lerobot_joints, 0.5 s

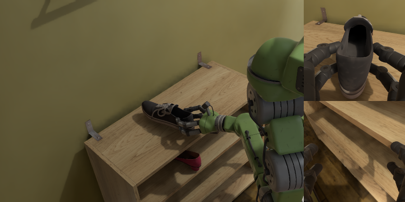R joints 27 -28 18 74 91 -81 4, 385 -112 424, 56 68 -47, 77 -63 0, 112, tips 18 -64 146, 18 64 147, -18 64 147, -18 -64 147. L joints -32 -44 41 101 95 64 -37, 496 161 687, 92 32 -24, 33 -95 0, 42, tips 18 33 145, 18 -25 145, -18 -27 145, -18 26 145. Torso joints 445. Camera -340 809 1620, 67 -42 -61, -61 -78 -14
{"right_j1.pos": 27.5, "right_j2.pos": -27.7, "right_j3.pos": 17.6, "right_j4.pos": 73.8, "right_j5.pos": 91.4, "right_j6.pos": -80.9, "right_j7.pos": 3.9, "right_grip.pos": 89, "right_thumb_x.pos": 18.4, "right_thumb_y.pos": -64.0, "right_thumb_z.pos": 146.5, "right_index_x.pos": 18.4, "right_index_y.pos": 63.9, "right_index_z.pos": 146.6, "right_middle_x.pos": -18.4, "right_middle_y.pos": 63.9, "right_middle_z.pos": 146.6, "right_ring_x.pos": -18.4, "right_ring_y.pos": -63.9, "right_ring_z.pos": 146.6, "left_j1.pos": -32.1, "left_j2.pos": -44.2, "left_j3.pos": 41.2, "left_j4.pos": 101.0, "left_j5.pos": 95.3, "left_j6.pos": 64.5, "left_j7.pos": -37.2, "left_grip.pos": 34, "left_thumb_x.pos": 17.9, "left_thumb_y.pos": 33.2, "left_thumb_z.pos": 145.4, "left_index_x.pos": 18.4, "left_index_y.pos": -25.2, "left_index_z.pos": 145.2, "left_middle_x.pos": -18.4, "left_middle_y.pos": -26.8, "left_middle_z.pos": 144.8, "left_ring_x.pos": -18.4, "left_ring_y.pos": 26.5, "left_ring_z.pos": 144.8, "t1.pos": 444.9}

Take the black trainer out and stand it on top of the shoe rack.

{"right_j1.pos": 27.5, "right_j2.pos": -27.6, "right_j3.pos": 17.6, "right_j4.pos": 73.7, "right_j5.pos": 91.5, "right_j6.pos": -80.9, "right_j7.pos": 3.9, "right_grip.pos": 89, "right_thumb_x.pos": 18.4, "right_thumb_y.pos": -64.1, "right_thumb_z.pos": 146.2, "right_index_x.pos": 18.4, "right_index_y.pos": 64.4, "right_index_z.pos": 147.0, "right_middle_x.pos": -18.4, "right_middle_y.pos": 64.4, "right_middle_z.pos": 147.0, "right_ring_x.pos": -18.4, "right_ring_y.pos": -64.4, "right_ring_z.pos": 147.0, "left_j1.pos": -30.1, "left_j2.pos": -39.3, "left_j3.pos": 39.5, "left_j4.pos": 95.3, "left_j5.pos": 94.6, "left_j6.pos": 64.2, "left_j7.pos": -35.0, "left_grip.pos": 22, "left_thumb_x.pos": 18.4, "left_thumb_y.pos": 10.2, "left_thumb_z.pos": 138.3, "left_index_x.pos": 16.4, "left_index_y.pos": 8.0, "left_index_z.pos": 130.1, "left_middle_x.pos": -20.4, "left_middle_y.pos": 3.2, "left_middle_z.pos": 133.7, "left_ring_x.pos": -20.4, "left_ring_y.pos": -5.6, "left_ring_z.pos": 131.8, "t1.pos": 445.0}
